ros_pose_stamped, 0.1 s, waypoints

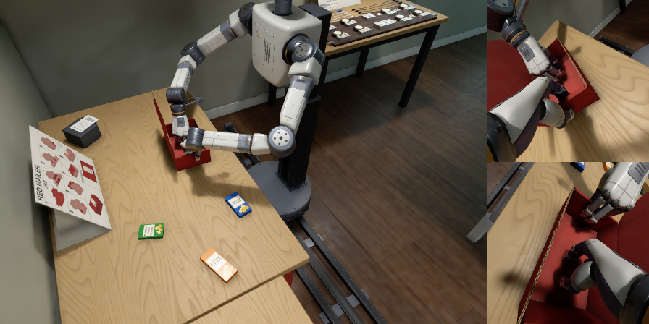R 507 -48 21, -6 -23 -97, 26 93 -24, 29, tips 15 24 125, 24 66 125, 6 70 125, -10 40 66, -22 39 60. L 521 115 46, 3 0 -100, 9 100 1, 4, tips 16 -39 122, 23 -58 124, 6 -58 123, -10 -43 54, -22 -41 51. Base. Camera 803 1122 1041, -32 -63 -71, -88 47 -1
right_pose: {position: {x: 0.5068, y: -0.0479, z: 0.0213}, orientation: {x: -0.136, y: -0.983, z: 0.119, w: 0.014}}
right_gripper: {position: 0.0288}
right_thumb: {thumb_x: 0.0149, thumb_y: 0.0241, thumb_z: 0.1246}
right_index: {index_x: 0.0243, index_y: 0.0662, index_z: 0.1248}
right_middle: {middle_x: 0.0060, middle_y: 0.0697, middle_z: 0.1247}
right_ring: {ring_x: -0.0100, ring_y: 0.0402, ring_z: 0.0659}
right_little: {little_x: -0.0216, little_y: 0.0388, little_z: 0.0595}
left_pose: {position: {x: 0.5214, y: 0.1153, z: 0.0458}, orientation: {x: 0.044, y: 0.999, z: 0.003, w: 0.017}}
left_gripper: {position: 0.0044}
left_thumb: {thumb_x: 0.0164, thumb_y: -0.0386, thumb_z: 0.1215}
left_index: {index_x: 0.0230, index_y: -0.0579, index_z: 0.1235}
left_middle: {middle_x: 0.0064, middle_y: -0.0582, middle_z: 0.1231}
left_ring: {ring_x: -0.0099, ring_y: -0.0431, ring_z: 0.0537}
left_little: {little_x: -0.0225, little_y: -0.0414, little_z: 0.0505}
base: {forward: 0.0000, left: 0.0000, turn_left: 0.000}

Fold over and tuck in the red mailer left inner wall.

right_pose: {position: {x: 0.5065, y: -0.0556, z: 0.0071}, orientation: {x: -0.135, y: -0.982, z: 0.130, w: 0.017}}
right_gripper: {position: 0.0325}
right_thumb: {thumb_x: 0.0148, thumb_y: 0.0242, thumb_z: 0.1245}
right_index: {index_x: 0.0246, index_y: 0.0745, index_z: 0.1261}
right_middle: {middle_x: 0.0060, middle_y: 0.0702, middle_z: 0.1251}
right_ring: {ring_x: -0.0101, ring_y: 0.0409, ring_z: 0.0650}
right_little: {little_x: -0.0214, little_y: 0.0387, little_z: 0.0596}
left_pose: {position: {x: 0.5205, y: 0.1165, z: 0.0282}, orientation: {x: 0.042, y: 0.999, z: 0.012, w: 0.000}}
left_gripper: {position: 0.0000}
left_thumb: {thumb_x: 0.0176, thumb_y: -0.0536, thumb_z: 0.1161}
left_index: {index_x: 0.0220, index_y: -0.0518, index_z: 0.1213}
left_middle: {middle_x: 0.0060, middle_y: -0.0531, middle_z: 0.1207}
left_ring: {ring_x: -0.0100, ring_y: -0.0428, ring_z: 0.0560}
left_little: {little_x: -0.0221, little_y: -0.0415, little_z: 0.0507}
base: {forward: 0.0000, left: 0.0002, turn_left: 0.000}
